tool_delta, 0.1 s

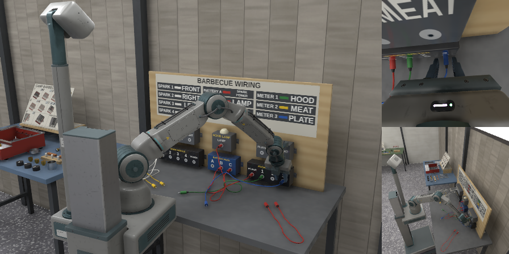R 405 710 1655, 27 85 44, 84 2 -55, 32. Camera 773, 0 27 96, 100 2 0

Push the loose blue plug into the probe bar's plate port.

R483479470489500519500
